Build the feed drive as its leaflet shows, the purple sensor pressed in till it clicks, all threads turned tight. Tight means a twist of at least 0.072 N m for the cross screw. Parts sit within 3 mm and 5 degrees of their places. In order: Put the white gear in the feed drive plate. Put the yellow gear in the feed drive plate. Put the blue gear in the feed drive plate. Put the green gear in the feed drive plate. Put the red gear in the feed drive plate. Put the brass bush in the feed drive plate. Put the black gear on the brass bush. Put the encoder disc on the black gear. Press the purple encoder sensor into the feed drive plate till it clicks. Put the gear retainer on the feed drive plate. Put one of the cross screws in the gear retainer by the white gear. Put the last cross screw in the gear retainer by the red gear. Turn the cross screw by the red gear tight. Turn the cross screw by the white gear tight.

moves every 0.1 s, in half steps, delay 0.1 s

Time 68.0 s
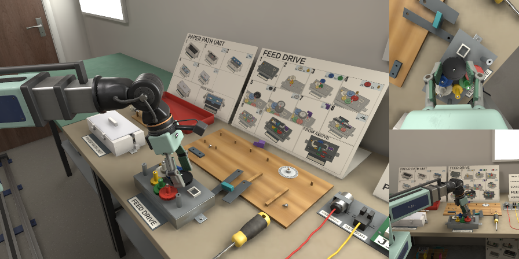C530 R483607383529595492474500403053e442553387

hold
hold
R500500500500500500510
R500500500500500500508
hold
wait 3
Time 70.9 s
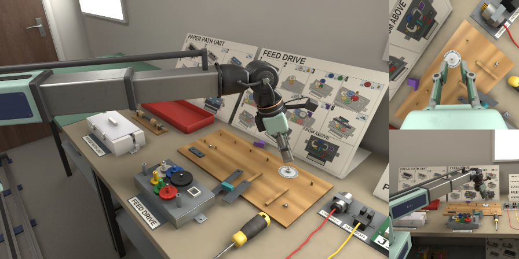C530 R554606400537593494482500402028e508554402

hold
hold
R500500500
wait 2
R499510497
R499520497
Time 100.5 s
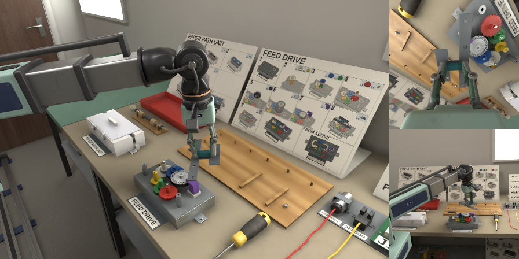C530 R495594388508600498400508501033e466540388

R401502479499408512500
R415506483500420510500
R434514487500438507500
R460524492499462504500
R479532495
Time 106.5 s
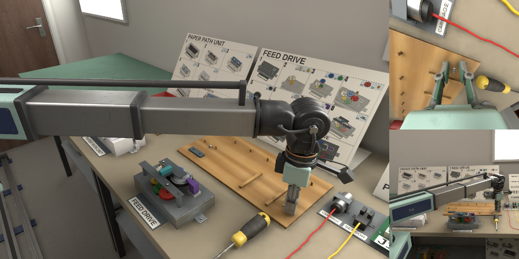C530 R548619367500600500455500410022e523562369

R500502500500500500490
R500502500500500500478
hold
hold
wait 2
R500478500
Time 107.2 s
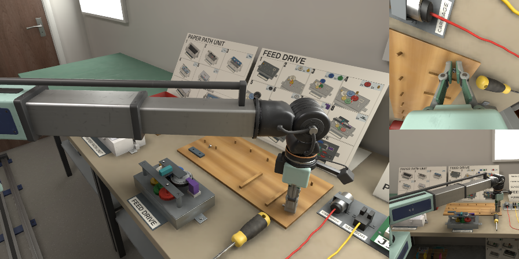C530 R548620367500600500455500410008e523562369

R494452501
R478424507
R457412514
R435410521498502499500
R420416526497504498500
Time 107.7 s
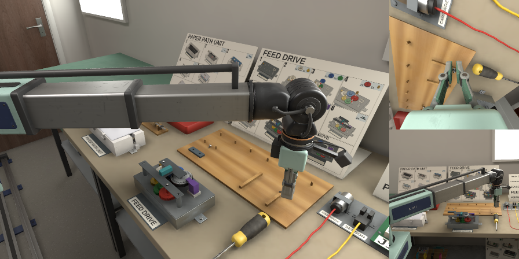C530 R544608369500600500455500411008e520553370

R413438526486508493500
R412462527476514489500
R412484527468520483500
R413492526465522481500
R410496526464522478500
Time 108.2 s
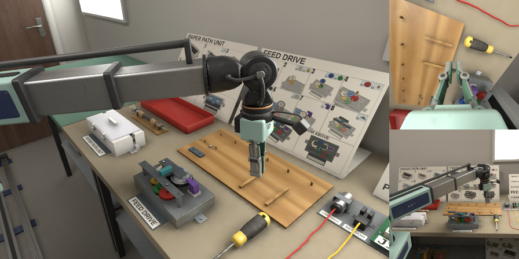C530 R526597374507599486447492415008e499543381

R410496526464520478500
R410496526465520477500
R410496526466520475500
R409496528467520473500
R409496528467518473500
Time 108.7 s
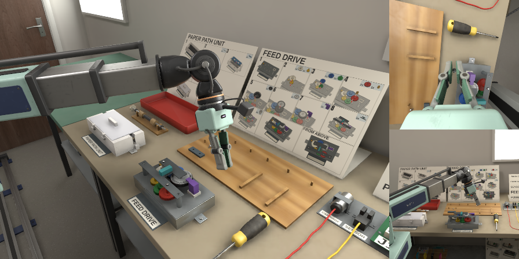C530 R507596380519589460433482428008e474547399

R409496528469518472500
R410496526469518472500
R410496526470518470500
R410496526470516470500
R409496528470514470500
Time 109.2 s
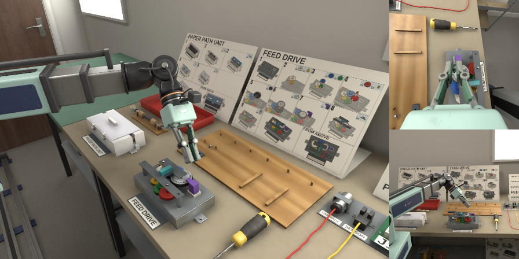C530 R487595386529572437420482442008e449554414

R409496528471514468500
R409496528471514468500
R411494529472512467500
R412494527472510467500
R414496527474510468500
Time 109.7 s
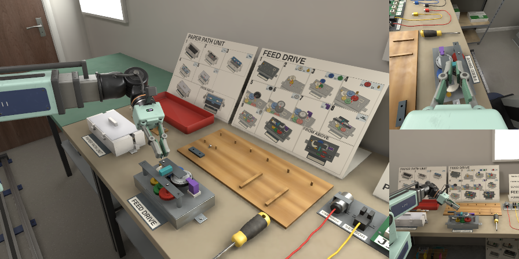C530 R468594392537549421412491453008e427564426

R431506521479508474500
R451518515485506480500
R474530507
R488536504
R497528501
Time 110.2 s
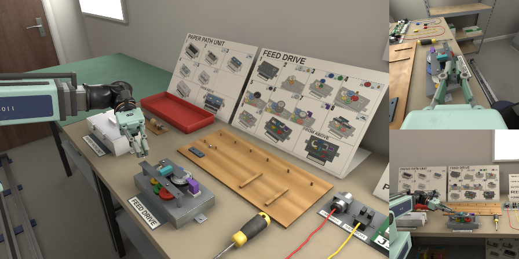C530 R456597396540532414409500458008e413574432

hold
hold
hold
hold
R499502502494500501500
R498506503491500503500
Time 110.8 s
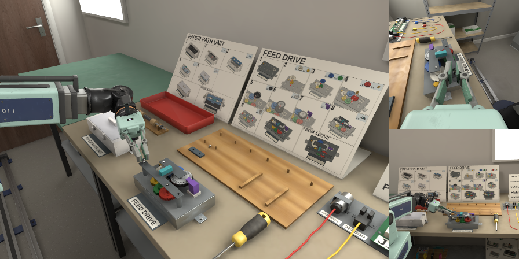C530 R456600396540532414409500458008e412577432

R498508503
R499508502
R500508500
R500508500
hold
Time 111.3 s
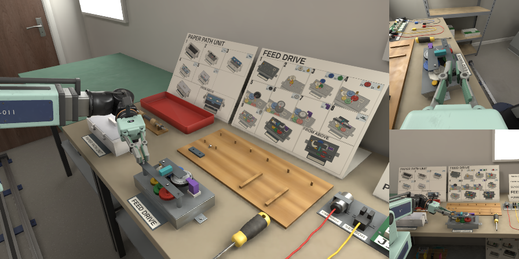C530 R456602396539529413409497458008e413579433

hold
R500500500500500500500
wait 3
R500500500500500500510
hold
hold
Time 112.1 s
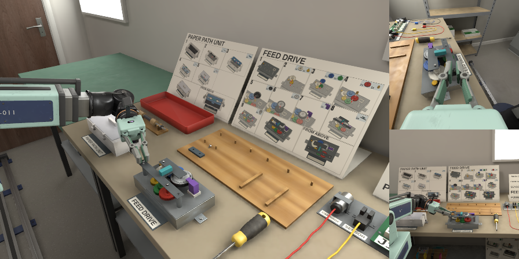C530 R456602396540528413409497458011e413580433

hold
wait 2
R503476502
R508456506507502497500
R520456516530514477500
R533474527557526454500
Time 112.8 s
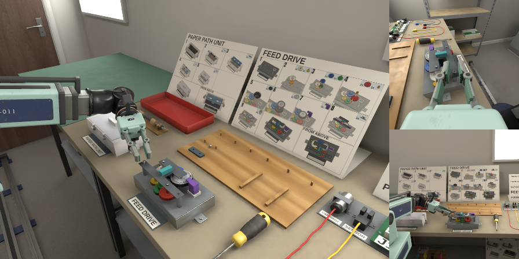C530 R457599396539529413409497458018e413577434

R545492537577540439500
R549500542585550434500
R552502545587560436500
R554504546585566439500
R554504546581574444500
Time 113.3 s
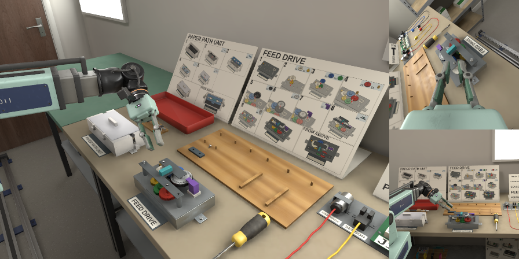C530 R465596404533557425412547497018e424562435

R554504546580580450500
R552504547576586455500
R552504547575590461500
R552504547572596469500
R552502547569600477500
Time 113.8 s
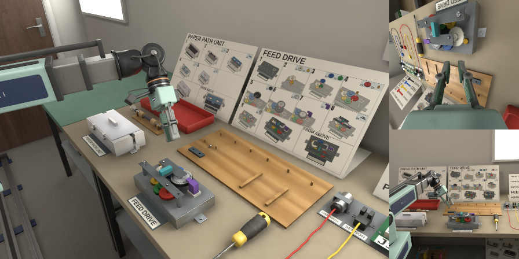C530 R476597413522584450454554570018e441550432

R552502547564604483500
R552502547562606491503
R551506546557606498500
R549510542553602504500
R544516539539580507500
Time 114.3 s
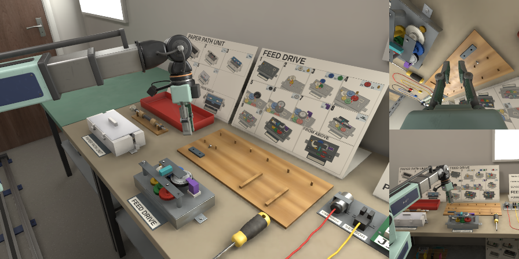C530 R487597423507598483526515595021e459544426

R540524534524554507500
R536534532514528505500
R536542529506512502500
R534546528
R534550528
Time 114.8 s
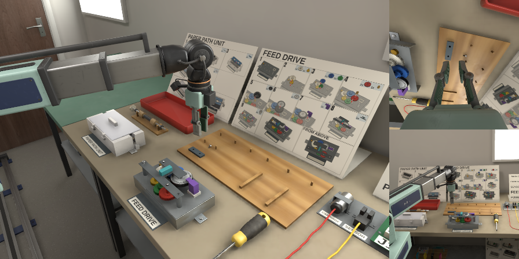C530 R496603431500600500561500579021e472547424

R531548526
R527542521
R517530514
R509514508
hold
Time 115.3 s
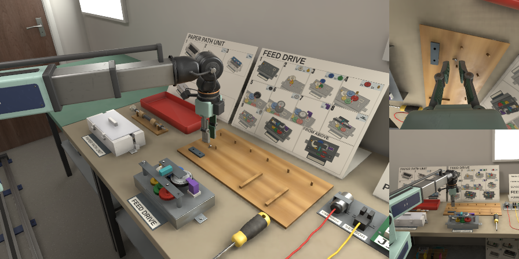C530 R502612436500600500561500579021e478555429

hold
hold
R498514499500502500500
R498526499
R498536499
R498534499500502500500
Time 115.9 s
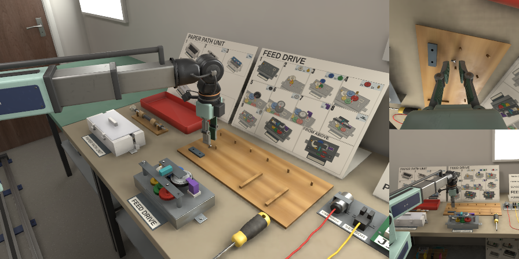C530 R502614436500600500561500579021e478557429

R498526499
R500516500
hold
hold
hold
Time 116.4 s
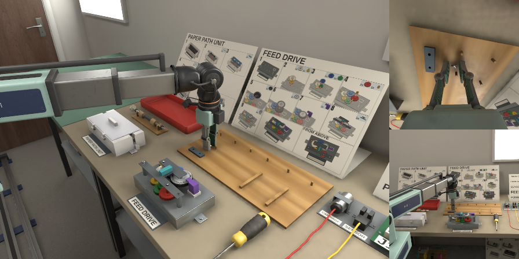C530 R502619436500600500562500578021e478562429

R499502502500500500487
hold
hold
hold
hold
hold
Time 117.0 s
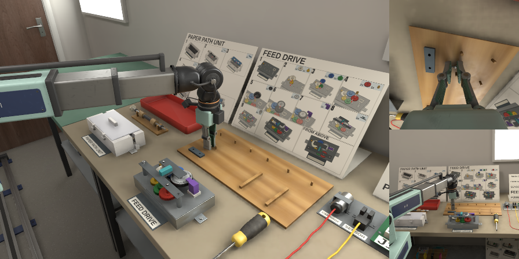C530 R502620436500600500562500578012e478562429

R500502500500500500495
hold
hold
R500478500
R506452499
R523428491
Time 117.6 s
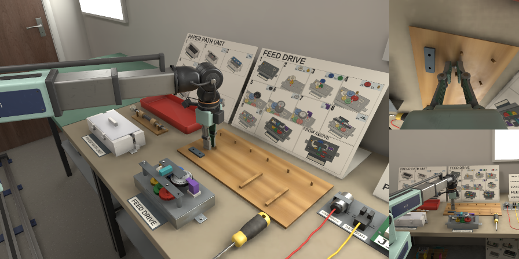C530 R502619436500600500562500578011e478561429

R541424482500496500500
R547444481499484502500
R540466484500470500500
R532488488500460500500
R528496487500456500500
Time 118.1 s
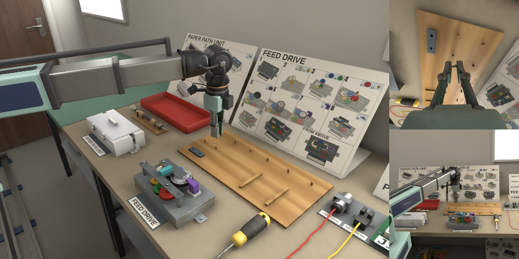C530 R509606433500600500556500583011e485550427

R526502491500458500500
R523508491500464500500
R522518493500476500500
R523528491
R524536490
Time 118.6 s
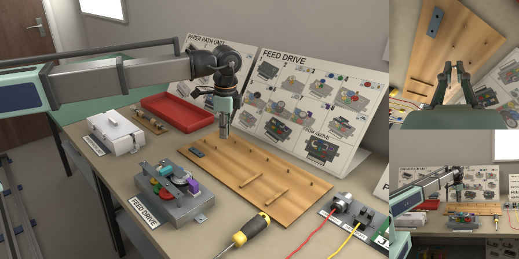C530 R514607431500600500531500595011e490551425

R523542491
R520544492
R517544492
R514538493
R508530496
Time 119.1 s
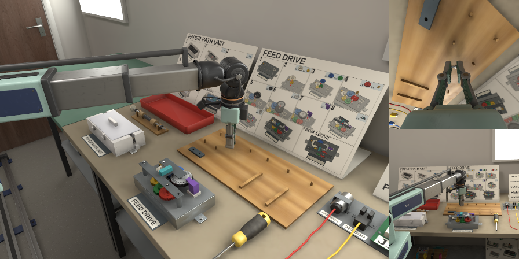C530 R519615429500600500529500596011e495558424

R504516498
hold
hold
hold
R500500500500498500510
R500500500500498500509
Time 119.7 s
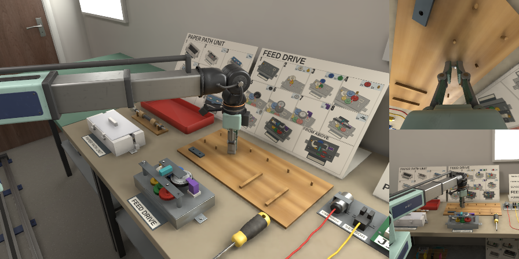C530 R520619429500600500529500596011e496562423

hold
hold
hold
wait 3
R500476500
R500452500500502500500
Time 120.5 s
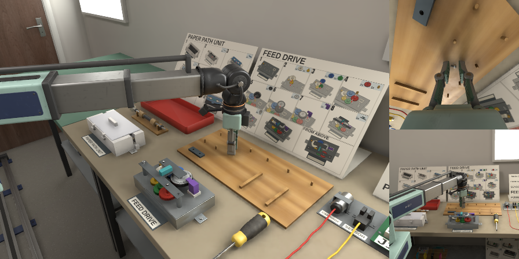C530 R520619429500600500529500596021e496562423

R501428503501508498500
R501424503504518498500
R501444503508544498500
R502470501516568498500
R502490501519586501500
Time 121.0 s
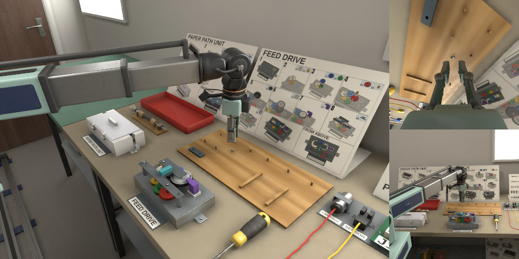C530 R520607429501600502538498592021e495551422

R501498503522592503500
R501500503524594504500
R502500501524594507500
R502500501525594510500
R501500503525592512500
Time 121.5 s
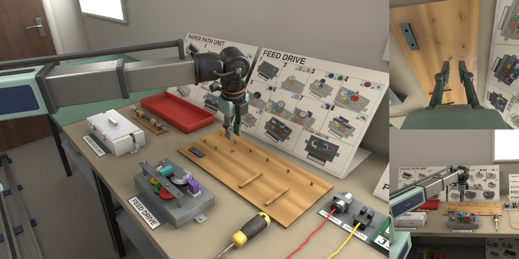C530 R520606430505599516586488549021e493551416

R501500503526592515500
R499500502527588518500
R502506501523576516500
R502516501520558513500
R501532503512536508500
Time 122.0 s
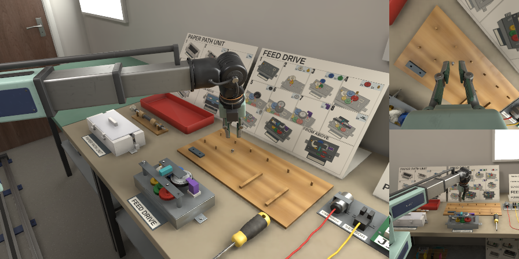C530 R520606430509595529599495485021e490552410

R502540501
R500532500
R500518500
hold
hold
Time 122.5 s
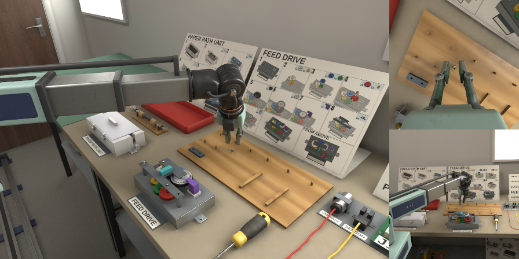C530 R521612430511594532595500469021e489558408

hold
R500514500500498500500
R502526501500496500500
R502536501
R502534501
R500526500
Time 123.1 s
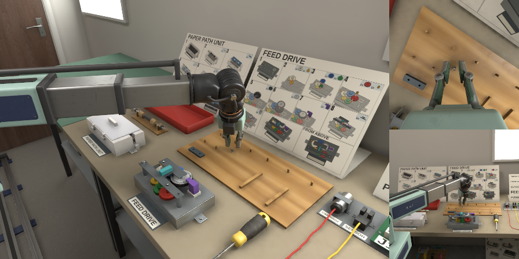C530 R521615430511594533596500470021e490561408

R500516500
hold
hold
R500502500499500502479
hold
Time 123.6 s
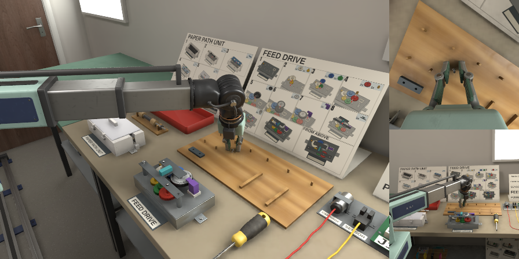C530 R521619430511594533596499471021e490564408

hold
R500502500
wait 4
R500478500
R498454496
R489426481
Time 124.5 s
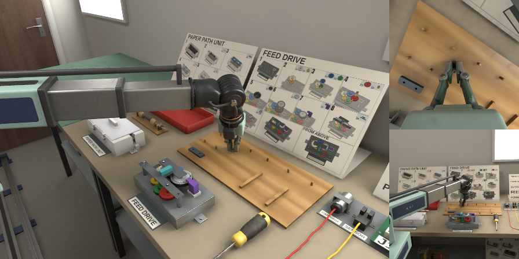C530 R521618430510594532596500471008e490564408

R478416461
R467414442503500499500
R459420429506500499500
R457440425518500495500
R458462426530498491500
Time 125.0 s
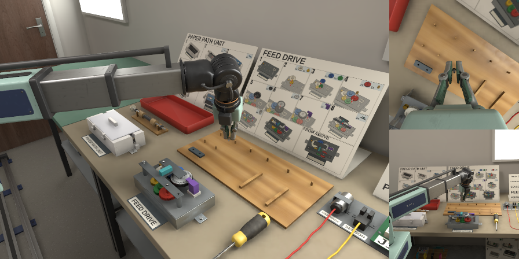C530 R516602422510594533596500471008e485550401

R460482430538498490500
R460492430544498489500
R459496429544498489500
R459496429544498489500
R459496429544500489500
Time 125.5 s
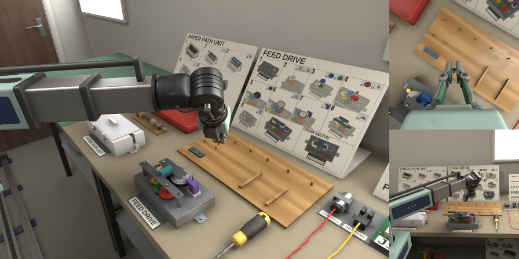C530 R507597407516581557596501472008e473552376

R459498429544500489500
R458498426545500487500
R458498426545498487500
R458496426542498487500
R458496426542498487500
